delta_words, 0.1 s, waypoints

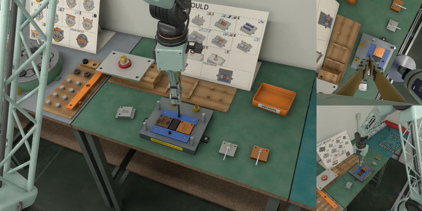R -7 760 772, 0 100 0, -20 0 -98, 3. Base. Camera 1672, -7 72 70, 100 9 0

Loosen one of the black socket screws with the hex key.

R right 2 away 2 cw 40 close 3 B500500500
